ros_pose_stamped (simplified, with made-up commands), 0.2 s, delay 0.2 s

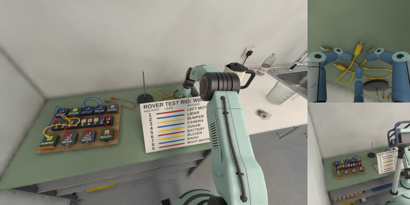R 653 -119 891, 11 16 -98, -40 91 10, 29, tips 0 -23 133, 20 11 133, -19 11 132. Base. Camera 49 196 1554, 67 -12 -73, -18 -98 0
pose: {position: {x: 0.6526, y: -0.1193, z: 0.8911}, orientation: {x: -0.198, y: 0.975, z: 0.068, w: 0.072}}
gripper: {position: 0.0291}
thumb: {thumb_x: 0.0000, thumb_y: -0.0227, thumb_z: 0.1328}
index: {index_x: 0.0196, index_y: 0.0113, index_z: 0.1327}
middle: {middle_x: -0.0193, middle_y: 0.0112, middle_z: 0.1325}
base: {forward: 0.0000, left: 0.0000, turn_left: 0.000}

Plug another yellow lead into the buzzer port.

pose: {position: {x: 0.6577, y: -0.1137, z: 0.8563}, orientation: {x: -0.199, y: 0.975, z: 0.070, w: 0.077}}
thumb: {thumb_x: 0.0000, thumb_y: -0.0228, thumb_z: 0.1328}
index: {index_x: 0.0197, index_y: 0.0113, index_z: 0.1326}
middle: {middle_x: -0.0193, middle_y: 0.0113, middle_z: 0.1324}
base: {forward: 0.0000, left: 0.0001, turn_left: 0.000}
